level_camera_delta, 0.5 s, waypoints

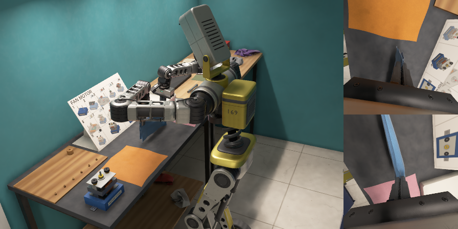R -107 845 1677, -14 99 7, -86 -15 49, 2. L -208 844 1501, -14 99 8, -86 -16 49, 4. Base. Camera 970, -3 47 88, 100 7 0

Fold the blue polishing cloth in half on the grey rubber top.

R475480515506501509498 L475481514504500510501 B500500500
